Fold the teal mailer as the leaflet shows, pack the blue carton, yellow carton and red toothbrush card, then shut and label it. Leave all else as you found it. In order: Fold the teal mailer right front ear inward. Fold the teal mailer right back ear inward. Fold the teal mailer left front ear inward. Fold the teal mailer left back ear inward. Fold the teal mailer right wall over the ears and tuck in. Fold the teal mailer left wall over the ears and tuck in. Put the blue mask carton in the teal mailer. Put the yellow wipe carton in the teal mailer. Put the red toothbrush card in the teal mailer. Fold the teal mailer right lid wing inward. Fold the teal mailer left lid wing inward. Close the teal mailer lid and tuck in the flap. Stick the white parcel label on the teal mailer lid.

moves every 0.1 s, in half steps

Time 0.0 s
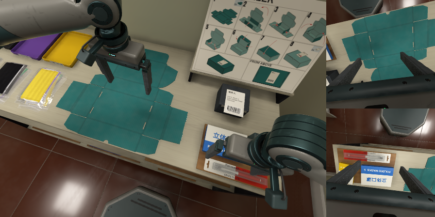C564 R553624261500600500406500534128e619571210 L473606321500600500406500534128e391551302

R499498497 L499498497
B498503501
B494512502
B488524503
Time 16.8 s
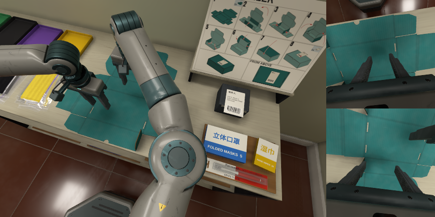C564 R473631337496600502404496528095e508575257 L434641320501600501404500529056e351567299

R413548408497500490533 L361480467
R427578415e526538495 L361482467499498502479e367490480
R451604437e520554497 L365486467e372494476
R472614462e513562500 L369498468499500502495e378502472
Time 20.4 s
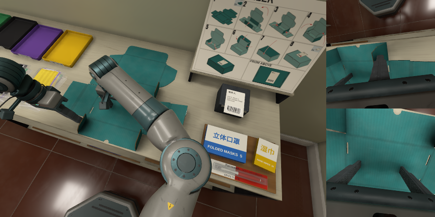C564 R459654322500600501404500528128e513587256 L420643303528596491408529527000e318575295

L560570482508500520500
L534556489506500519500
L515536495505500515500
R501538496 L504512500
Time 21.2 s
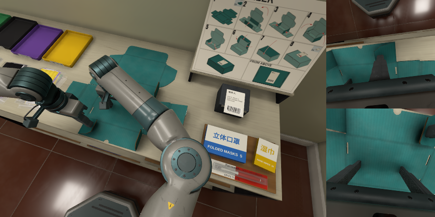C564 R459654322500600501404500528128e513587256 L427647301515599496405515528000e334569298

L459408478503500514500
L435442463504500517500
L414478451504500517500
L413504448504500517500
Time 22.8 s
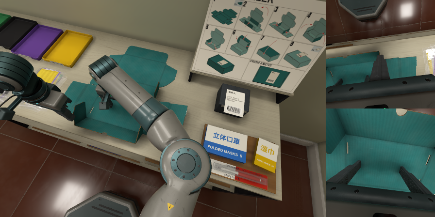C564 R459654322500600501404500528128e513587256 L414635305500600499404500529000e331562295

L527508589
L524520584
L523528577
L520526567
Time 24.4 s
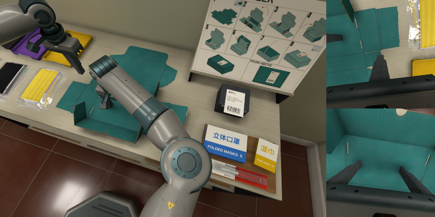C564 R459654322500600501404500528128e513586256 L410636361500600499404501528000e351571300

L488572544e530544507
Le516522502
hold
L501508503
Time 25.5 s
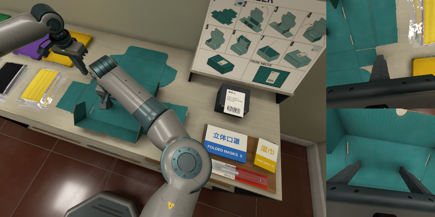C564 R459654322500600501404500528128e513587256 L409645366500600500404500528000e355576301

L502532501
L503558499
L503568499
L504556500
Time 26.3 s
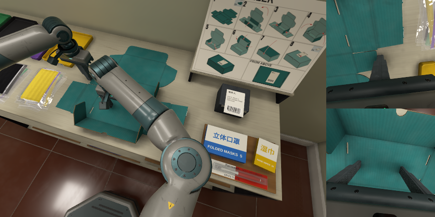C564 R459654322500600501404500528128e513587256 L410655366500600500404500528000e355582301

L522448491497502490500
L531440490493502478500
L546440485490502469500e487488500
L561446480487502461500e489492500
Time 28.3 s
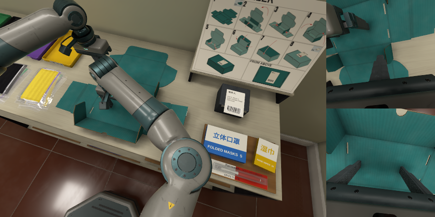C564 R459654322500600501404500528128e513587256 L440634357510599497408511537000e375574298

L411470522505574508500
L397488525506586507500
L390498527506594507500
L388500526506596507500
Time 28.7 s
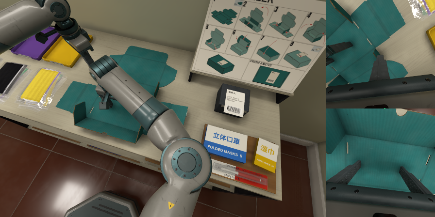C564 R459654322500600501404500528128e513587256 L424631361505600497433506574000e366572299

L390502527508596507500e427498507
L395506525506596507500e427500502
L410522518507596505500e433506507
L431538508505596504500
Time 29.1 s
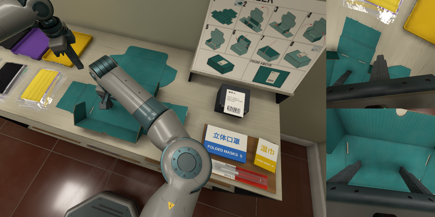C564 R459654322500600501404500528128e513587256 L408633364501600499479501598000e354571300

L456562498503596503500
L474578490501592503500
L489594489499568502500
L495600490500540500500
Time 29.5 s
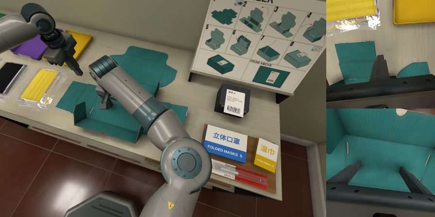C564 R459654322500600501404500528128e513587256 L404643363500600500522500598000e346577301

L498588493e490544505
L500566494
L496538488
L495516479
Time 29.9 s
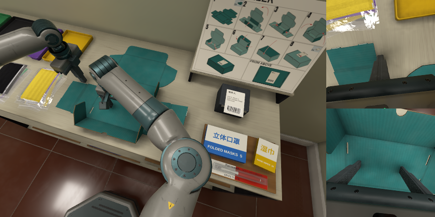C564 R459654322500600501404500528128e513587256 L403655361500600500529500596000e344583301

L494498481
L497486484
L502474488
L503464491
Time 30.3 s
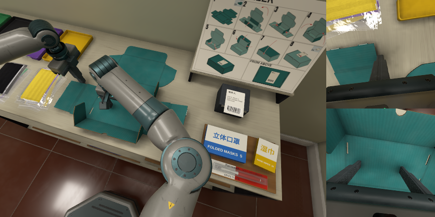C564 R459654322500600500404500527128e513587256 L403653360500600502529498596000e341582301

L510454491
L515446489
L524438488
L532434484
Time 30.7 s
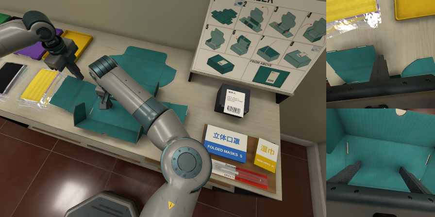C564 R459654322500600501404500527128e513587256 L405645360500600502529498596000e342578300

L539434482e537462497
L546438481
L548446480
L547452483
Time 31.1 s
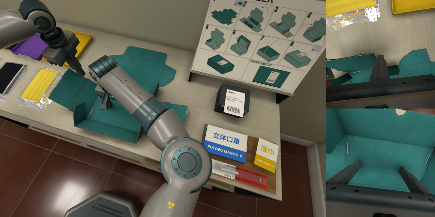C564 R459654322500600501404500527128e513586256 L411636358500600501529498596000e347573300

L539458504
L535462521
L548464520
L564474505
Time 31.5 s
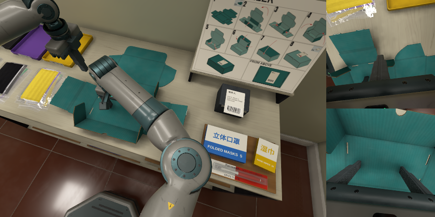C564 R459654322500600501404500527128e513587256 L418630359501600500529500596000e356571299

L573486487
L570500479500500500540
L551512477500500500540
L530522477500500500540
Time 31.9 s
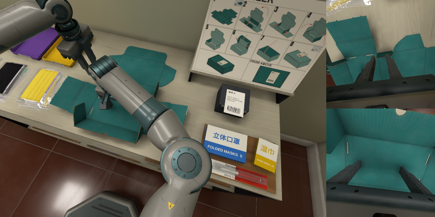C564 R459654322500600501404500527128e513587256 L428629356500600500529500596044e366571299

L515524482500500500540e497506501
L506526489500500500540
L501518496500500500540
L500512500500500500540
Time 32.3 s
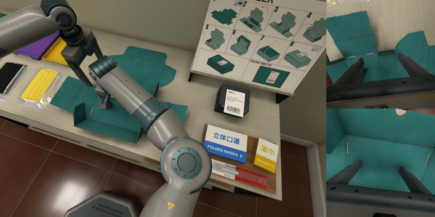C564 R459654322500600501404500527128e513586256 L429632355500600500529500596113e365571299

L500506500500500500516
hold
hold
hold
L497526497500498500500
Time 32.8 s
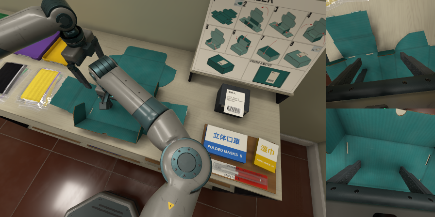C564 R459654322500600501404500527128e513586256 L429633354500600500529500596128e365572299

L495550492500496500500
L491556479
L492546471
L492522471
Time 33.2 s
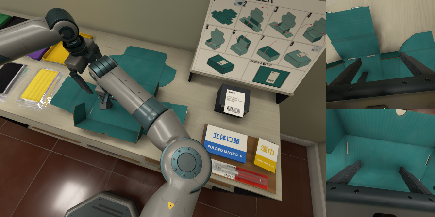C564 R459654322500600501404500527128e513586256 L428640352500600501527499596128e360575300

L492504476497500501500
L492488465490500503500
L489468455485500505500e498478495
L484460439479500505500
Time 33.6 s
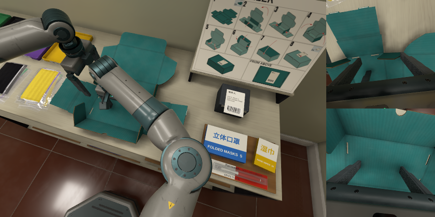C564 R459654322500600501404500527128e513586256 L426637347500600499527501596128e357574300

L480460427474500507500
L478470421471500508500
L478480421469502510500
L479490424471502508500
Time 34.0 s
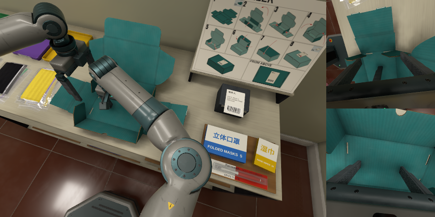C564 R459654322500600501404500527128e513587256 L423632336496599487527513595128e354570299

L480500427474500507500
L481514435488500504500e470504501
L485524448502500501500
L490530464512500496500
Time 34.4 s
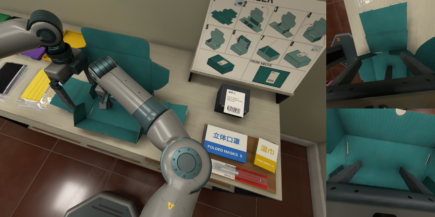C564 R459654322500600501404500527128e513587256 L421633327495599484526517595128e350570300

L495532479517500494495
L498526493
L503524503505500498489
L504526512500500500500
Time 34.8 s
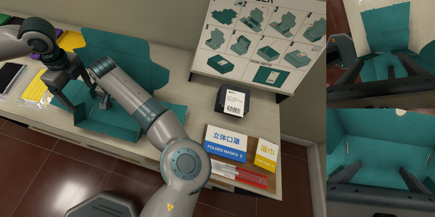C564 R459654322500600501404500527128e513587256 L420633325497599489527511596112e344570299

L506530517500500500487
L508532520
L508534520502500501488
L508536520504500500500
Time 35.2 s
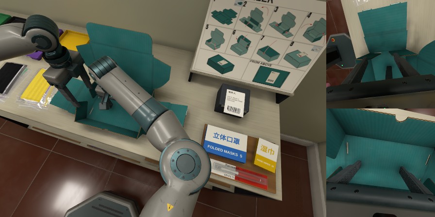C564 R459654322500600501404500527128e513587256 L421634327497599488527512596086e346571299

L508534520507500498489
L508536520511500498500
L508534518514500497489
L509536516518502496500
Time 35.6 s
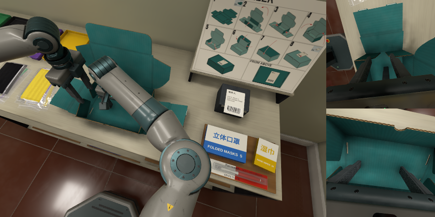C564 R459654322500600501404500527128e513587256 L422635330498600495526506596061e346571299

L508532512519502494492
L506530507507502498500
L502526501493500502477
L501526498487500501500
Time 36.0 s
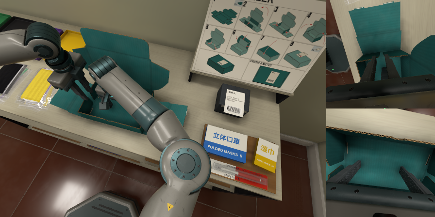C564 R459654322500600501404500527128e513587256 L422637331499600498527502596028e345571300

hold
L502512501496500500500
hold
hold
hold
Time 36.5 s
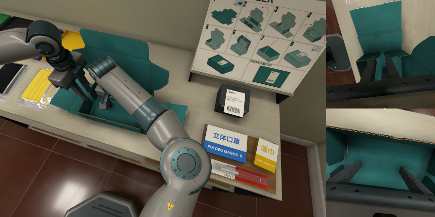C564 R459654322500600501404500527128e513587256 L422637330499600495527505596028e346572300

R503492499498504499473
R503444499498504499460
R503396499500502500460e498440495
R505356498502502501463e493416495 L500512500
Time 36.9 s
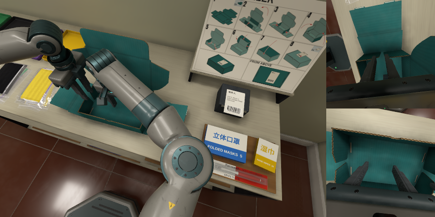C564 R459646322500600500404500528064e513584256 L423637331499600495527505596028e346572300

R523364489
R549394482501500503484
R584434474500500506500
R614464464501500509485
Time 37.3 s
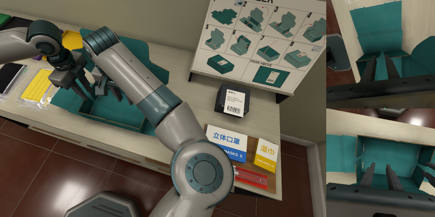C564 R465630320499600501404499528036e517573252 L423637331499600495527505596028e346571300

R635484459501500509500
R644492458503498510487e607512425
R645496456503498510500e602514421
R645500456502498511494e598518415
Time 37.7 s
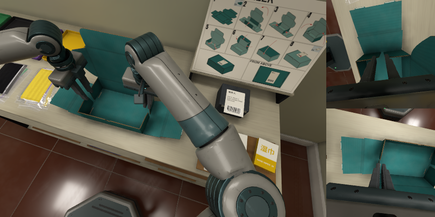C564 R489628313493600502404492528000e534575240 L423637331499600495527505596028e345571300

R642506457503500516500e592526413
R639516458505500521500
R637526459507500526500
R634534460510500531500
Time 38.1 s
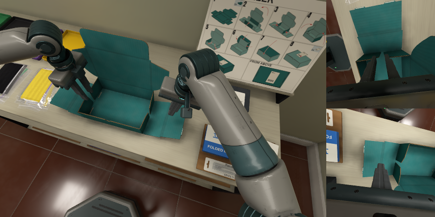C564 R512631307481598505406480527000e549580226 L423637331499600495527505596028e345572300

R625544463510500536500
R610556468511498538500
R577580477512500536500e541570436
R538598489511500534500e526572454
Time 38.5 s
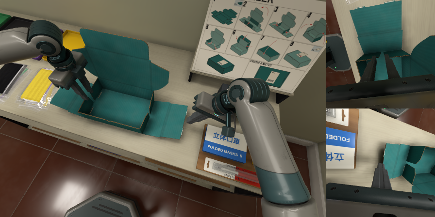C564 R528640302461592511412460525000e559590212 L423637331499600495527505596028e345572300

R494584500509500527500
R464552510506500517500
R457504512
R462464511 L497514501500500500489
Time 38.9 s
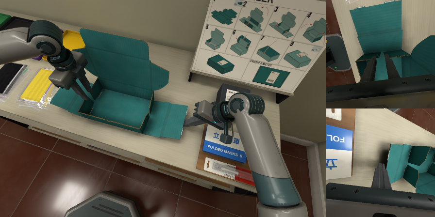C564 R524648303452587513416451523000e561597209 L423637331499600495527505596028e345571300

R462430509 L498522499
R455410511499500502500 L498530499
R437410515 L499528497
R422418520500500500500e476460540 Le503520503
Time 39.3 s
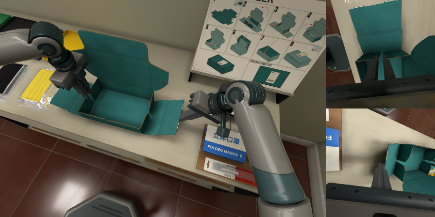C564 R517635305452587514417450523000e559593212 L423638331499600496527504596015e345572300

R409440526500500496500e472464547 Le506510502
R400458529498500493500e465466553
R394476531497500486500
R393488530494500483500
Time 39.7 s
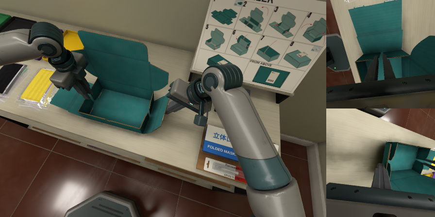C564 R502629309456589513414454524000e555587220 L423638331499600496527504596015e346572300

R398494528494500481500
R407500525496500483500
R432508517
R455516511500500496514
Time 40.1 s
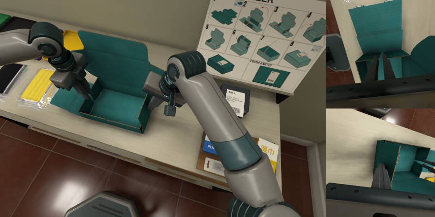C564 R488629313464593511411462525000e547584229 L423638331499600496527504596015e346572300

R472524507500500500500
R479530505500500504514
R482534504
R483534504502500507511
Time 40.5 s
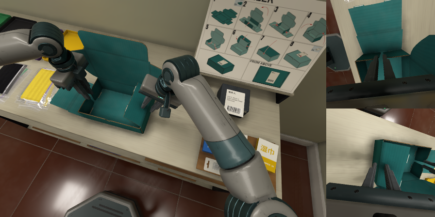C564 R486633314463592511411461525036e546586231 L423638331499600496527504596015e346572300

R483534504
R483530504
R481528506499498497500
R482530504496498492497e484500520
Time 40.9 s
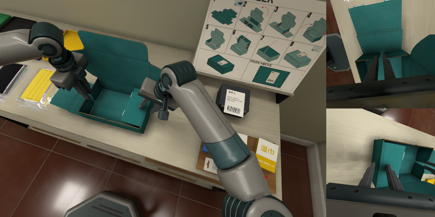C564 R484637314461592511412460525037e546589231 L423638331499600496527504596015e346572300

R488532504494500481500
R496536500492500471494
R498542499489500462500
R496554500486500456507
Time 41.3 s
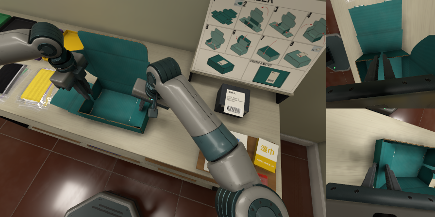C564 R483641314476597507407474526028e542585235 L423638331499600496527504596014e346571300

R495564502486500452500
R493564502485500454500
R497544501490500464500
hold
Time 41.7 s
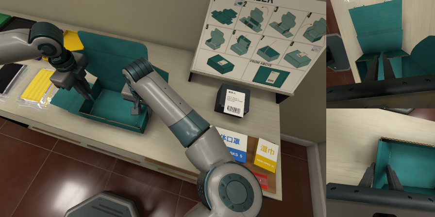C564 R482649315498600500404498527036e532584244 L423638331499600495527505596015e346571300

R500512500499500491497
hold
hold
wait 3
R507498498
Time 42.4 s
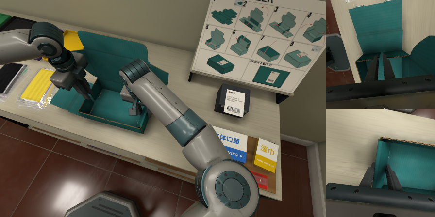C564 R482650315500600500404500527034e531583245 L423638331499600495527505596015e346571300

R515494495500500500490
R519492494500500500490
R517492494500500500480
R517494496
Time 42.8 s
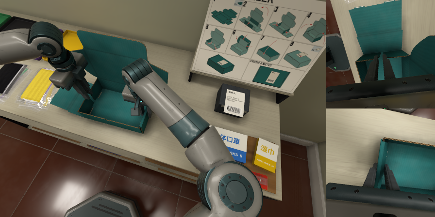C564 R484649314499600501404499527019e533583244 L423638331499600496527505596015e345571300

hold
R500496500498500499497
R500496500500500500495
hold
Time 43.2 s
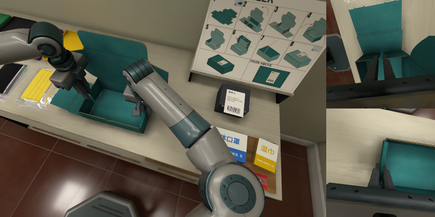C564 R485649314501600500404500527009e533583243 L423638331499600496527504596015e345571300

R500500500
R500506500
R500514500
R500520500
R500526500
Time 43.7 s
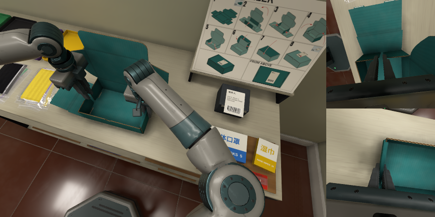C564 R485650314500600500404500527008e533584243 L423638331499600496527504596015e346571300

R500534500
R500540500
hold
R500542500
